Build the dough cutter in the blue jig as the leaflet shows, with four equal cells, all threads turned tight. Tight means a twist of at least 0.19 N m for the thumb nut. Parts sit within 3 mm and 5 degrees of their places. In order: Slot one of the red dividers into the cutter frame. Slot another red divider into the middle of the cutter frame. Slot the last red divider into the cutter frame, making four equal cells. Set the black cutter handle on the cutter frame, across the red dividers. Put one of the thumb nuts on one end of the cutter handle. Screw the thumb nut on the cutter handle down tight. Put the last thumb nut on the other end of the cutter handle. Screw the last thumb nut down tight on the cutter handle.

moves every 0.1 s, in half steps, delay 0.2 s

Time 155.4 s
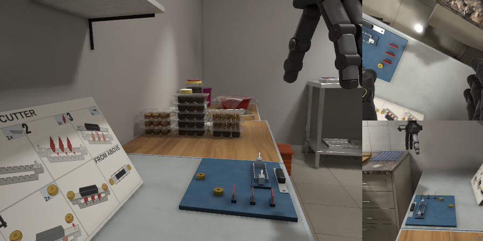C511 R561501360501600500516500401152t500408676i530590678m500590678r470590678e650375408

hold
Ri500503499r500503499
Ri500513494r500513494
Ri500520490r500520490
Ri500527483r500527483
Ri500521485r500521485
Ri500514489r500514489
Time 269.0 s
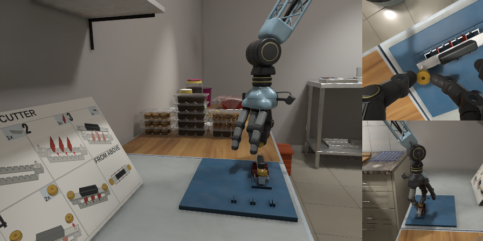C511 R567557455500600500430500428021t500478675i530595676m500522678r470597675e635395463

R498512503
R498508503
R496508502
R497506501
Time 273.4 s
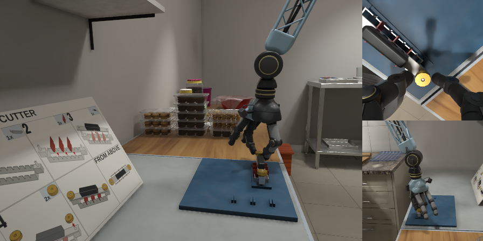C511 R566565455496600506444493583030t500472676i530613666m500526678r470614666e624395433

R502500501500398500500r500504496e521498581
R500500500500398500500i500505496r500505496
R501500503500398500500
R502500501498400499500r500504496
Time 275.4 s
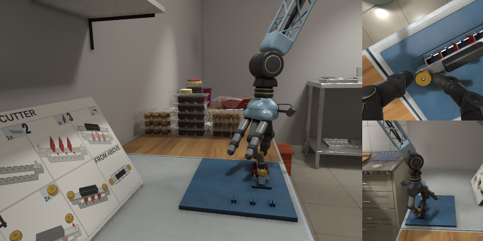C511 R566565455495600495430493429029t500472676i530625657m500525678r470625657e633400471

R500498500500508500500t500505499i500495504m500492498r500495505
R500500500500512500500t500507498i500493506m500488496r500493506
R500500500500522500500i500492506r500493506
R500500500500554500500t500507498i500492506m500488496r500492506
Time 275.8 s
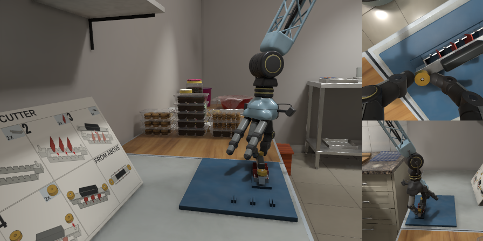C511 R566565455495600495426493433023t500475675i530621660m500521678r470621660e633399469

R501500498500588500500i500492506r500492506
R501498498502604501500i500492505r500492506
R500498500502606501500i500492505r500492505e481484420
R500498500500608500500i500492505r500492505
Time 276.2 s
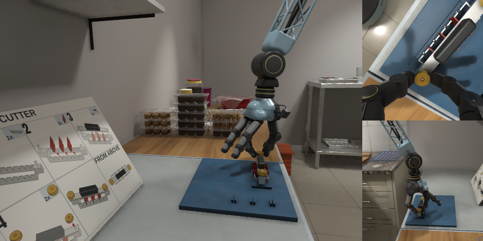C511 R566565455493600499402493483022t500476675i530611668m500521678r470612668e630396457

R500498500500612500500t500507498i500492505r500494504
R500500500502614501500i500492505r500494503
R499500497502614501500
R498498499500596500500
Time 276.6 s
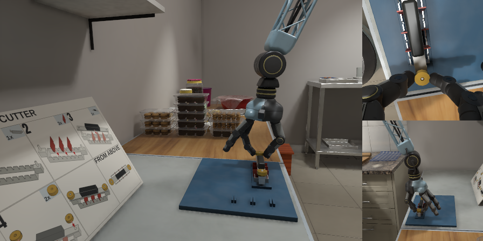C511 R567565455494600503415494553022t500475675i530602673m500521678r470604672e627395445

R498498499500552500500r500496502
hold
Rm500489497r500496502
hold
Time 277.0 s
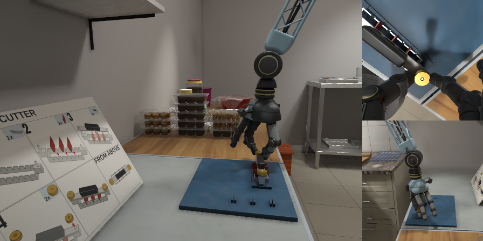C511 R566565455497600506456493590022t500475675i530598675m500521678r470598675e623396432

R500500500500494500500t500504499m500494498r500499500
R502500501500484500500t500501500m500499499r500501499
R502500501500462500500t500499500m500500499
R500500500500424500500m500500499
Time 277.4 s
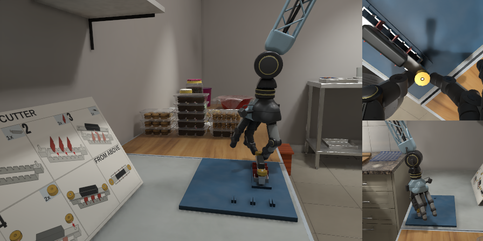C511 R566565455497600506451493587023t500475676i530598675m500521678r470596676e623395432

R500500500500396500500t500499500m500500499r500501500
R502500501500388500500t500498500m500501500
R500500500500388500500t500498500
R500500500500388500500m500501500
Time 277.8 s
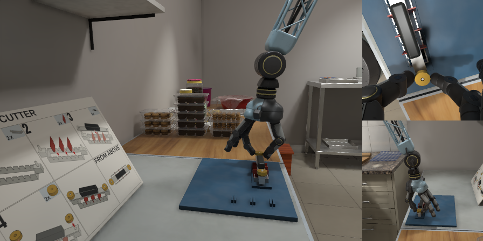C511 R566565455494600503407493536026t500474676i530598675m500523677r470598675e627395445

R499500502500390500500t500500499e525514593
R502500501500394500500i500502499r500502499
R502500501499398497500t500500501i500514492m500501500r500514492
R500500500499424497500t500499501i500516491r500516490
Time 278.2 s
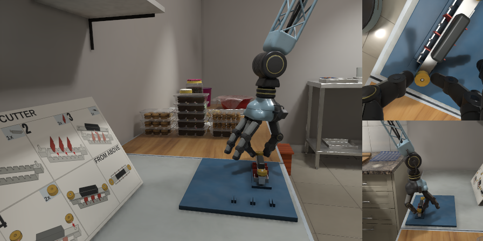C511 R566565455493600497410493456028t500473675i530598675m500524678r470598675e632397463

R497500501500466500500i500513491r500516489
Ri500507494r500514490
R501500498i500506495m500501501r500510492
Rt500501500i500513489r500507494
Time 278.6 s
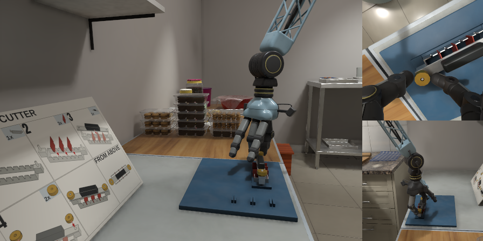C511 R566565455495600496430493428029t500472676i530611668m500525678r470617663e633400470

Rt500504500m500497500
Rt500502499m500497499
R500500500500502500500t500505499i500505496m500492498r500497503
R500498500500506500500t500501500i500506495m500498500r500501500
